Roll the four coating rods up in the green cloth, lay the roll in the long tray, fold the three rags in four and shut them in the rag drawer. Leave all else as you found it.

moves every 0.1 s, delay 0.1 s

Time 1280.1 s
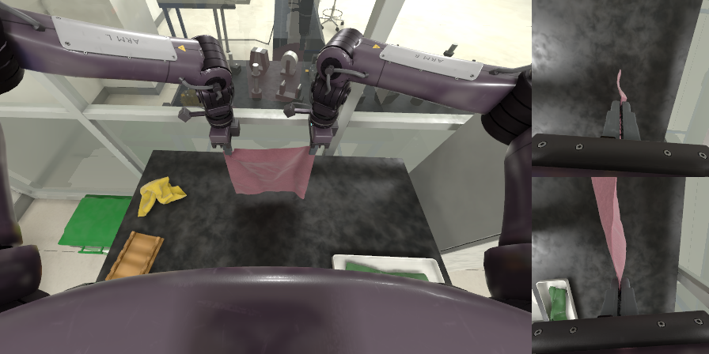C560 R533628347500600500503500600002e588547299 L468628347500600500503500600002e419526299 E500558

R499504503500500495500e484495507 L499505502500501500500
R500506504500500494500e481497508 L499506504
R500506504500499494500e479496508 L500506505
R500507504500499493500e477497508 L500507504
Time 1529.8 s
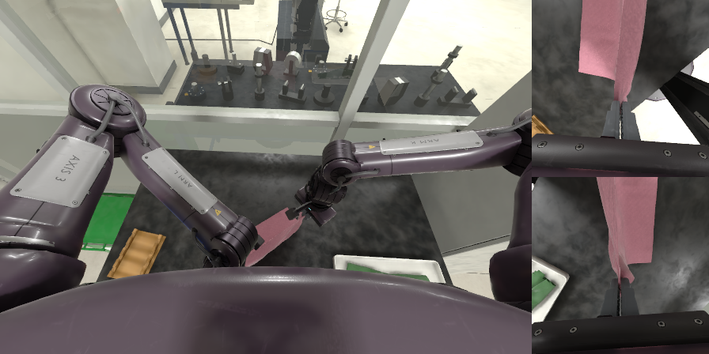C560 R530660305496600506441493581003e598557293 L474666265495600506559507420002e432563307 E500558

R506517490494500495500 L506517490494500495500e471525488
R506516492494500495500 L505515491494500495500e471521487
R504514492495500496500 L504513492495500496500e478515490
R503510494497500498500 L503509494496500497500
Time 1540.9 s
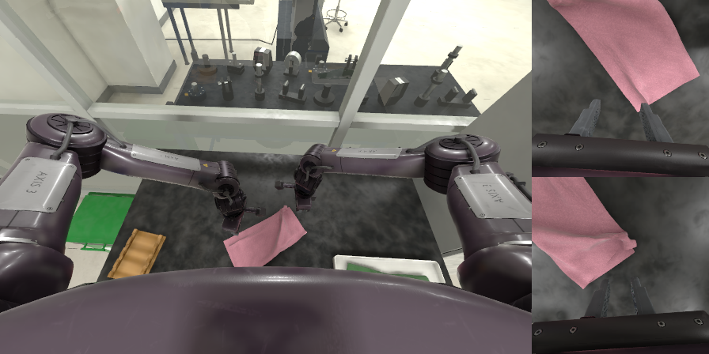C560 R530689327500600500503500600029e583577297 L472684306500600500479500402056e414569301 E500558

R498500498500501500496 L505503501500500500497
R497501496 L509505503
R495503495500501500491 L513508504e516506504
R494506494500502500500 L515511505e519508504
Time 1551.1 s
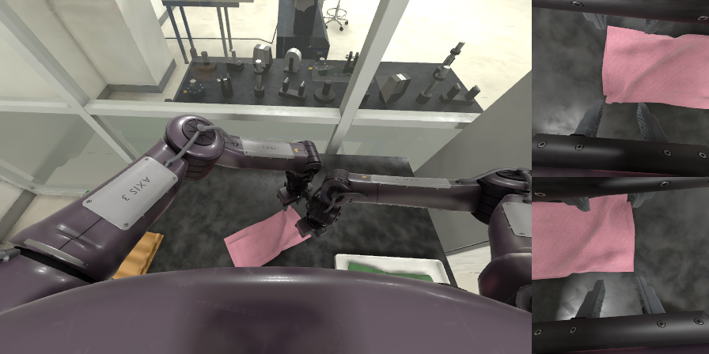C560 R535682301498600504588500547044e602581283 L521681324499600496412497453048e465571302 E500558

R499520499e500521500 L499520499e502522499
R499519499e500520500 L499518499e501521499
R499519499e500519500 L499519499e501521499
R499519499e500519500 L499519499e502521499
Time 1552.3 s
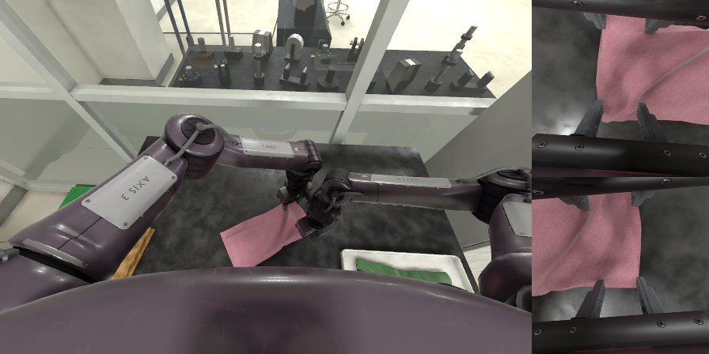C560 R535681301498600504588500547044e602581283 L521680324499600496412497453048e465570302 E500558

R498501498 L499502499
R497503498 L499503498
R497504498 L499504498
R497504498 L499505498
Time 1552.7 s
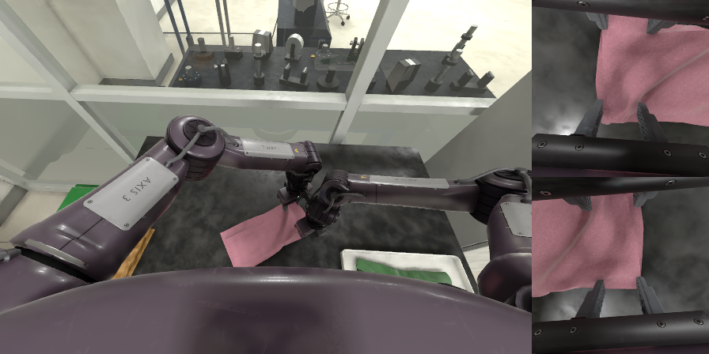C560 R534682300498600504588500547044e602582283 L521682324499600495412497453048e465571301 E500558

R497504498 L500505499500499499500
R498503498500501501500 L500503499
R498502498500501501497 L499502498
hold
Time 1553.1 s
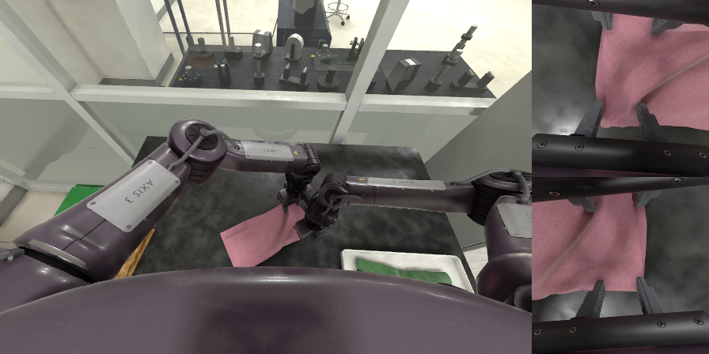C560 R533684300497600504589501547044e601583282 L521684324499600495412497452048e465573301 E500558

hold
R499499499500499500496 L499499499500500500497
hold
hold
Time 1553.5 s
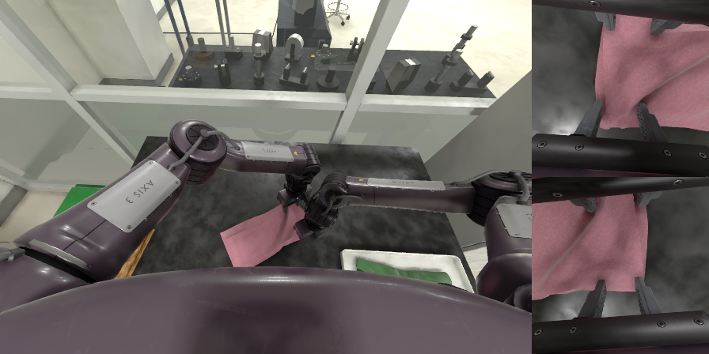C560 R533684300497600504588501547040e601583283 L522684324499600495412497452048e466573301 E500558

L499499499501500500508
hold
hold
R499500499501501499503
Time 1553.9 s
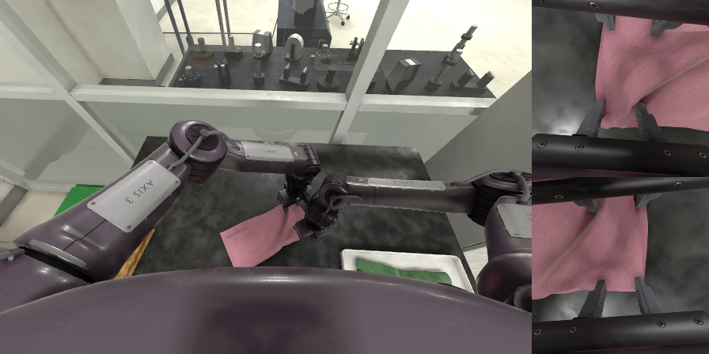C560 R533684300497600504588501547040e601583283 L522684324499600496412497452045e465573301 E500558

hold
R499499499500500500500
hold
hold
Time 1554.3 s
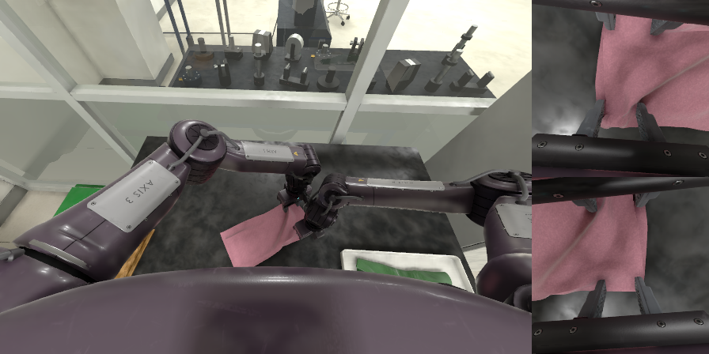C560 R533684300498600505588500547043e601583283 L522684324499600496412497452046e465573301 E500558

R499500499500500500497
hold
hold
R499499499500500500509
hold
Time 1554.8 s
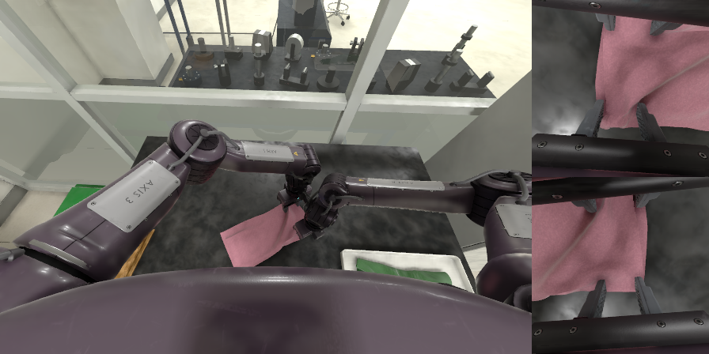C560 R533684300497600505588500547040e601583283 L522684324499600496412497452046e465573301 E500558

hold
R499500499 L499500499
R499502499 L499501499
R499504499 L499501498
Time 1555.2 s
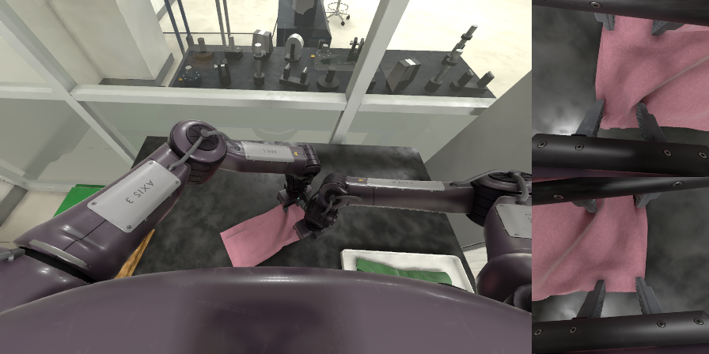C560 R533684300497600505588500547042e601583283 L522684324499600496412497452046e466573301 E500558

R499504499
R500503499 L499501499
R500504499
L499501500
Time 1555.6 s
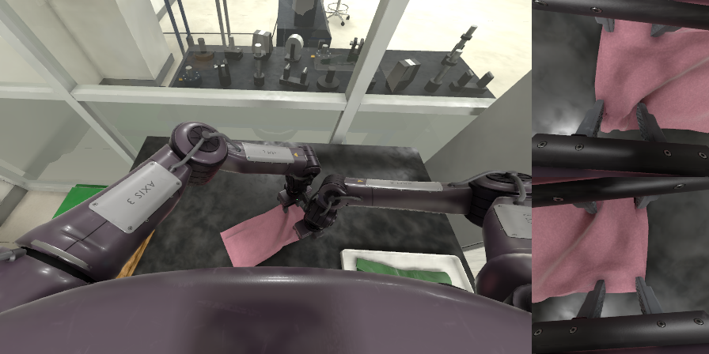C560 R533685300498600505588500547042e601584283 L522685324499600496412498452045e466574301 E500558

hold
R500503499 L498502499
hold
R499503499500500500490 L497502499499500500493
R498503498 L496502498
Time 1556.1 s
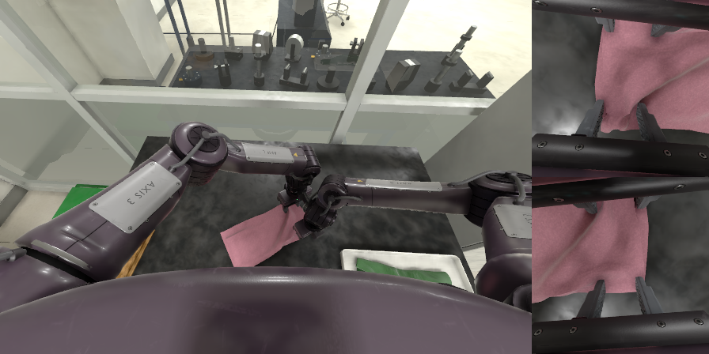C560 R533685300498600505588500547042e601584283 L522685324500600496412498452046e466574301 E500558

R496503497499500501490 L495502498
R496503497499500501490 L494502497
R496503497500500500490 L494502497
R496503496500500500490 L494502497500500501493
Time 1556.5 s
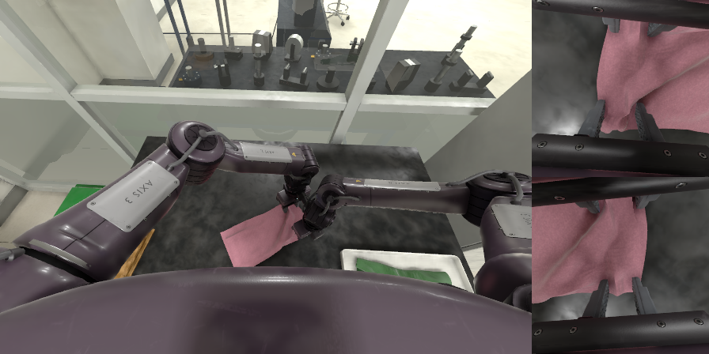C560 R532685300498600505588500547032e600584283 L521685324500600496412498453039e464574302 E500558

R496503496499500501490 L494502497
R496503497499500501490 L494502497500500500493
R496503497500500500490 L495502497
R497503498500500500493 L497502498499500500493
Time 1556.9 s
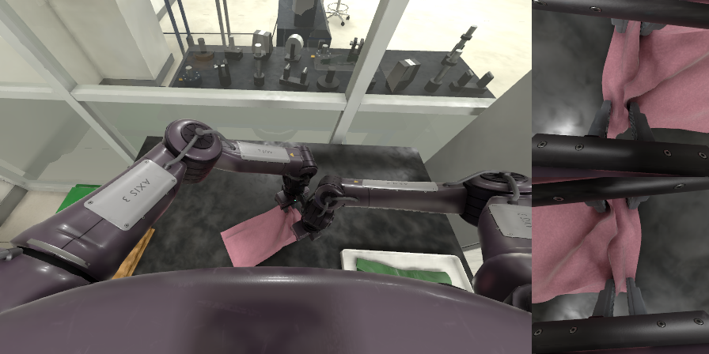C560 R531685299498600505588500547013e599585284 L519685323500600496412498453025e463573302 E500558

R498503498499500501493
L498502498500500500493
hold
L499502499500500500496
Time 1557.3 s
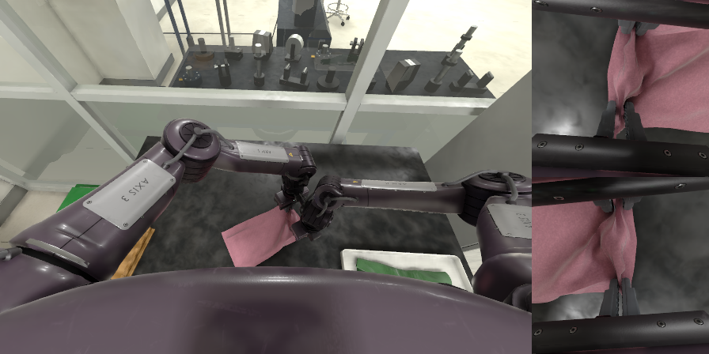C560 R530685299498600505588500547005e599585284 L519685323500600496412498453011e463573302 E500558

L499503499
L498503498500500500497
hold
hold
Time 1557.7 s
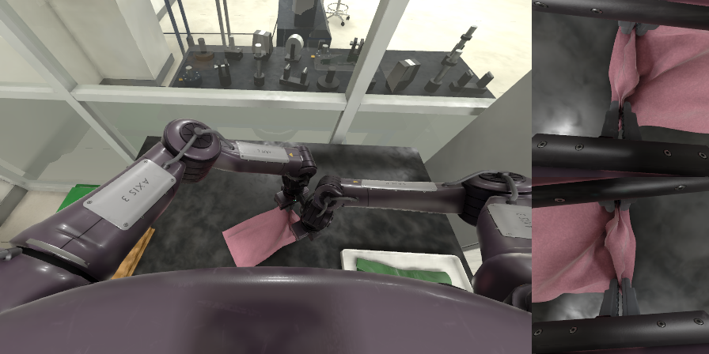C560 R530685299497600505588500547005e599585284 L519685323499600496412498453004e463573302 E500558

R500503498
R500502498 L498502499
R500500498 L498500498
R499496498500501500500 L498496498499501499500
R498491498500502500500 L497492498499502498500
R498487498500502499500 L496487498500502498500
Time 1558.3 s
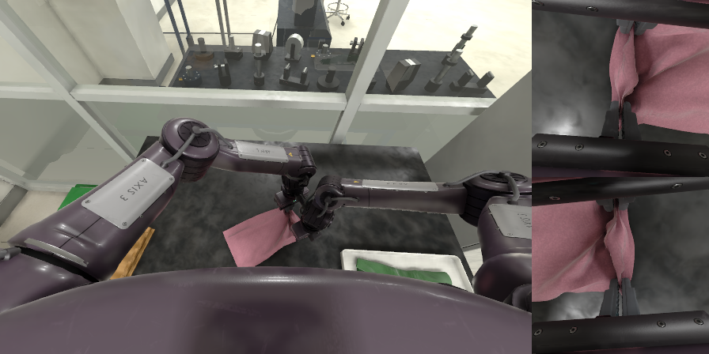C560 R530684298497600505589500546004e599585283 L519684322500600495412498453004e462573302 E500558

R498484498 L495484497500502498500
R497483498501500499500 L495483497500501497500
R497484498502500498500 L496483498500499497500
R497484498502499497500 L495484497500498497500
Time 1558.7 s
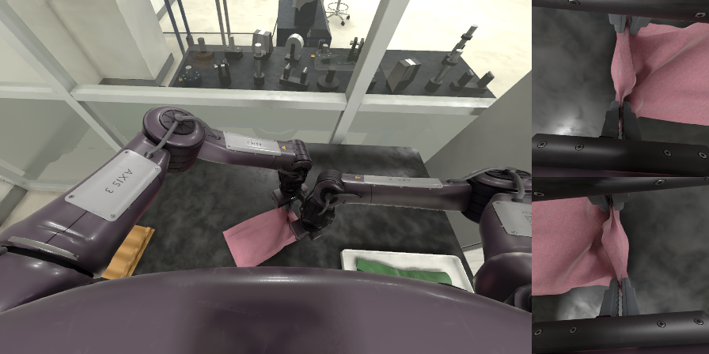C560 R530678298498600505589499545004e600583284 L517678322503600495410501455004e455568305 E500558

R496484498502498497500 L494484497500498497500
R496484497502497497500e492492511 L494484497501498497500
R496484497502498497500e491487514 L494484497501498496500
R496486497501498497500e490485515 L494485496500498496500
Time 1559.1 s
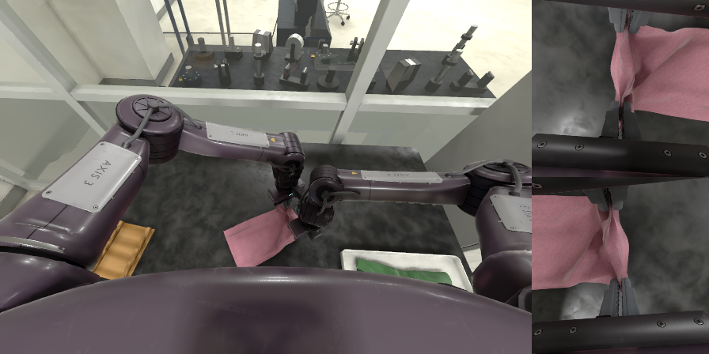C560 R528671297502600509588494547004e597580288 L516671321508600496412505453004e448564307 E500558

R496487497501498498500e490487512 L494486497500498497500
R496490497501499498500e493490510 L495489497
R497493497501499499500e493492507 L497494497501499499500
Re497494504 L498497498
